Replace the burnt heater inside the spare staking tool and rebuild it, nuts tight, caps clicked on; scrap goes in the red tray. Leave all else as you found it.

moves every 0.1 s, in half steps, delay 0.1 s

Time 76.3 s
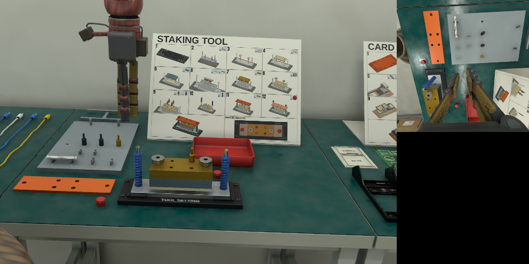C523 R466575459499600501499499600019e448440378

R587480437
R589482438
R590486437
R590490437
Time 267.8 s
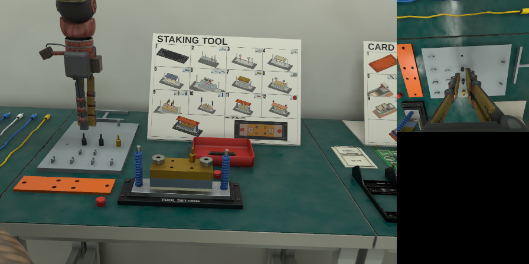C523 R434591481500600500499500600015e433460395

R502526497
R500532496
R501526498
R502512497
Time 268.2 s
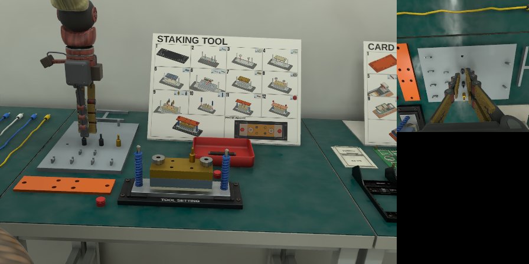C523 R434597481500600500499500600015e433463396

R502500497
hold
hold
R501498498500500500485
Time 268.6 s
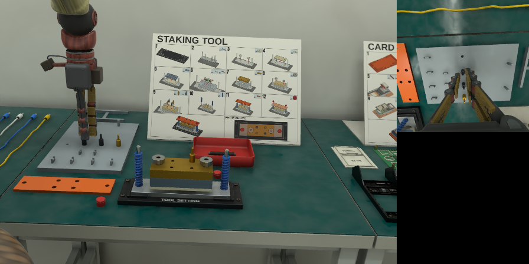C523 R434598481500600500499500600015e433464397

hold
hold
hold
hold
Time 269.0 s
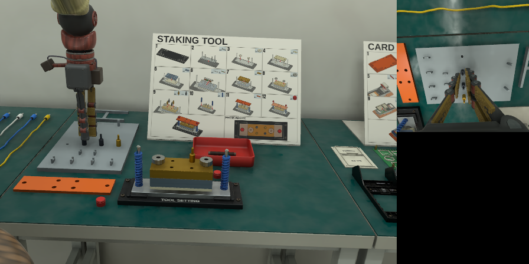C523 R434598481500600500499500600011e433464397

hold
hold
hold
hold
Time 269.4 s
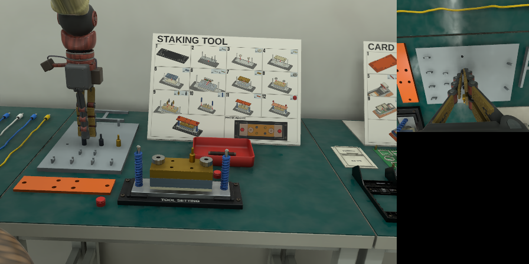C523 R434598481500600500499500600004e433464397

hold
R502492497
R501482498
R501468498
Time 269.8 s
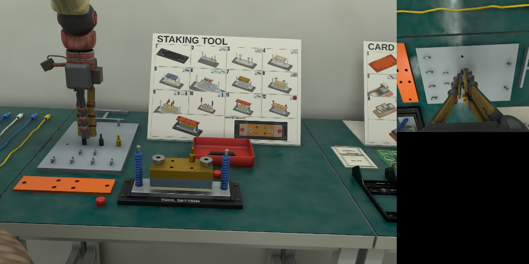C523 R434597481500600500499500600003e433464397

R500450496
R504438493
R515436486
R533440475
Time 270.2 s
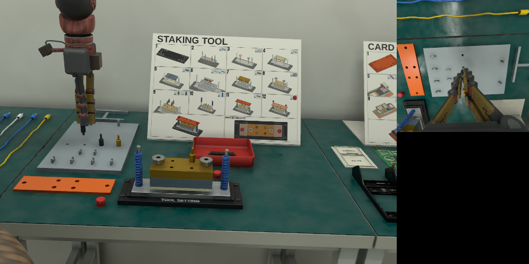C523 R434587480500600501499499600003e433458394

R555444458
R571446446
R578450437
R580454433
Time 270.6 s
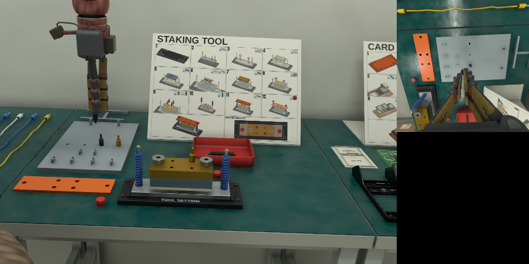C523 R446576471500600501499499600003e438447385

R583458433
R585462434
R586468432
R589472431
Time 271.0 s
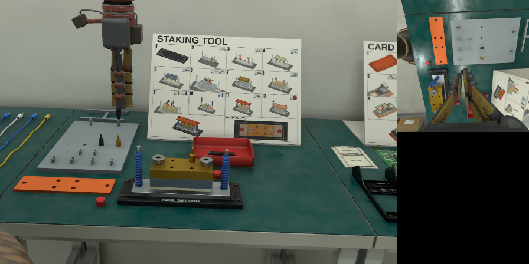C523 R464568457500600501499499600003e446437374

R589476431
R589480431
R590486429
R590492429
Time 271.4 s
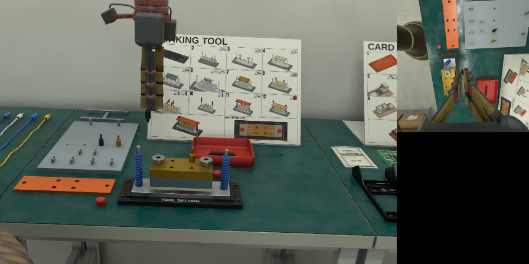C523 R482564443499600501499499600003e454431364

R587504430
R581516436
R562536448
R543548465
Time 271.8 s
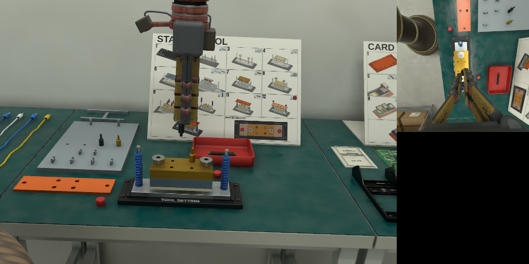C523 R500566429499600501499499600003e461429358

R520548482
R506538494
R498518499
hold
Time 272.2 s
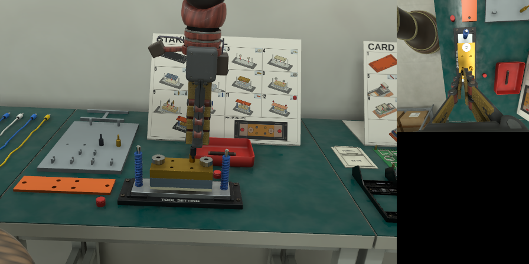C523 R504576425499600500499500600003e466433360

hold
hold
R499498497
hold
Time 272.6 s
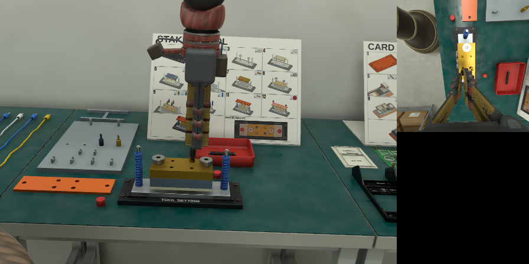C523 R504576425500600500499500600003e466433360

R498498499
R497498498
hold
hold
hold
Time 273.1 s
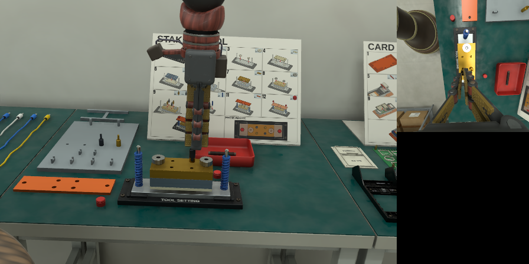C523 R504576425500600500499500600003e466433360

R498510499
R498520499
R499522497
R500514500
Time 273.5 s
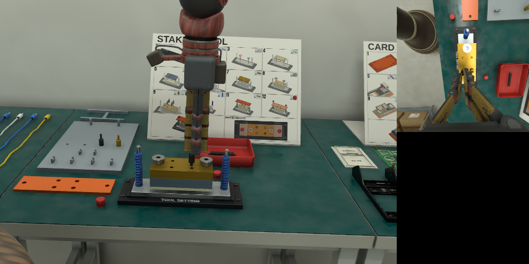C523 R504579425500600500499500600003e467435361

R499510497
R499508497
R499504497
R498500499
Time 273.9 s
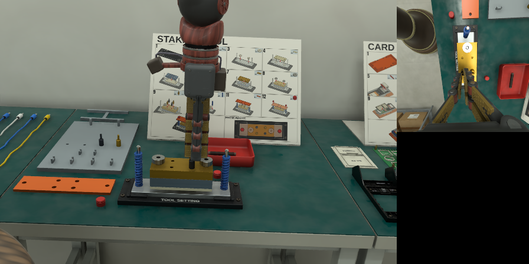C523 R504582425500600500499500600003e468436362

hold
hold
R498500499500500500510
R498500499500500500509
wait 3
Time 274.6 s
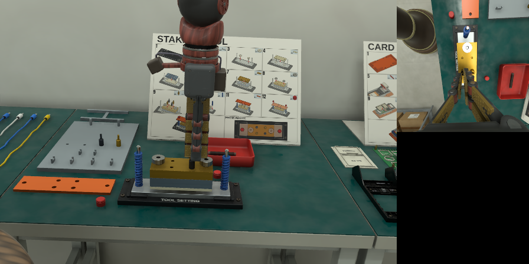C523 R504582425500600500499500600004e468437363

hold
hold
hold
R499484497
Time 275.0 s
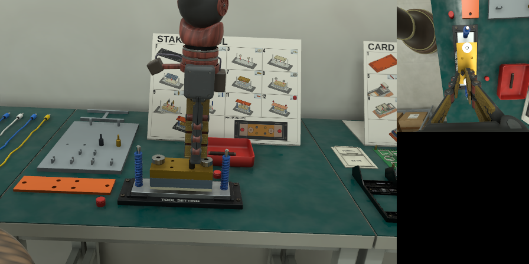C523 R504583426500600500499500600015e468437363

R499462497
R494450503
R483452513
R464466530500500500500
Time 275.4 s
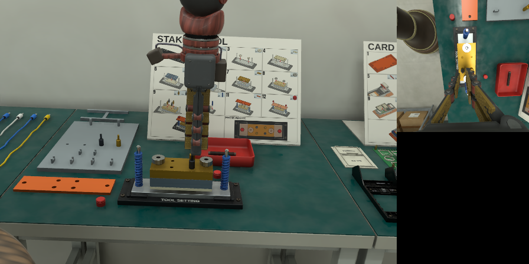C523 R503577426500600500499500600015e466434360

R443478550
R427490566
R419498571
R418504573
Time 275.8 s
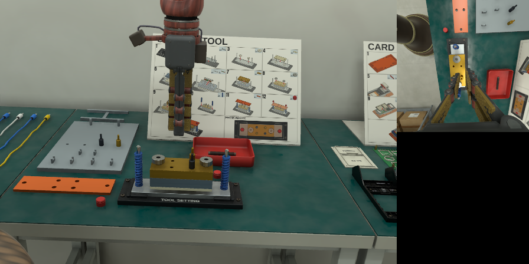C523 R493572436500600500499500600015e460433364

R418508573
R418512573
R419516571
R419520571
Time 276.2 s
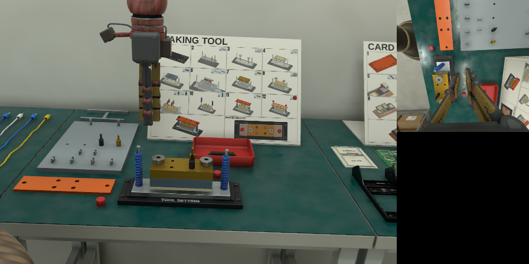C523 R476574452501600500499500600015e453438374

R421524572
R422528570
R424532567
R432536562
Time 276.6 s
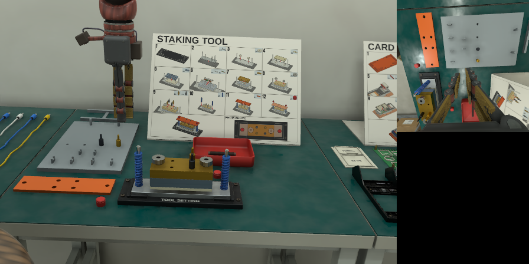C523 R458580468501600499499501600015e445447385

R444538553
R461536535
R480528518
R494516506
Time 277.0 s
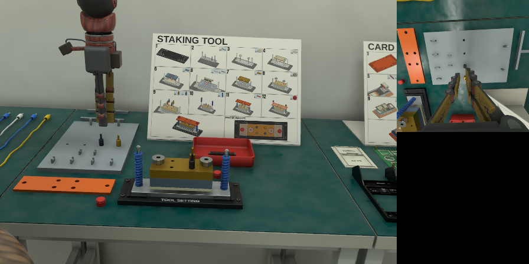C523 R446588480501600499499501600015e439458394

R501506498
R501498498
hold
hold
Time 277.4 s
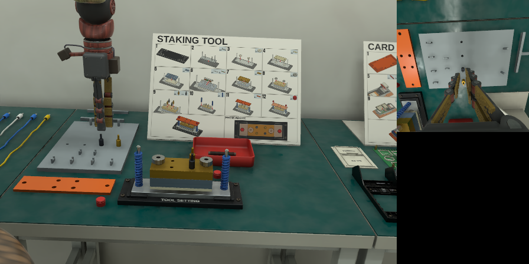C523 R445591481500600500499500600015e439460395

hold
hold
R505494496
hold
hold
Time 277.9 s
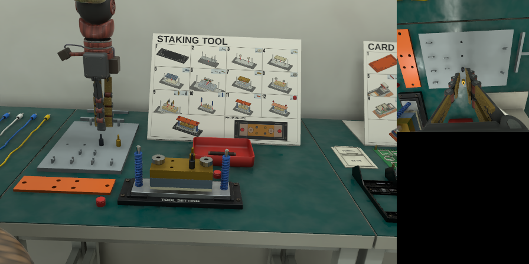C523 R445591481500600500499500600015e439460395

hold
R501512498
R501526498
R499532497
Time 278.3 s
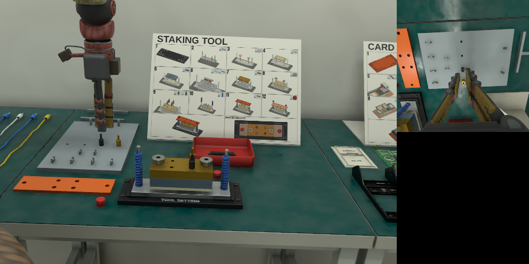C523 R445593481500600500499500600015e439461395

R501526498
R501512498
R502500497
hold
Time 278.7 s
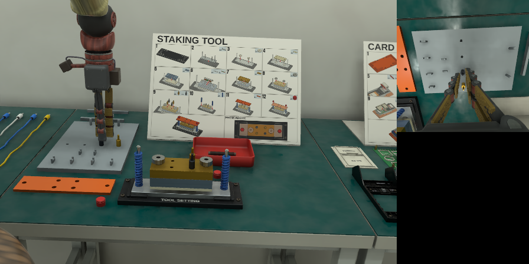C523 R445598481500600500499500600015e439464397

hold
R501498498500500500485
hold
hold
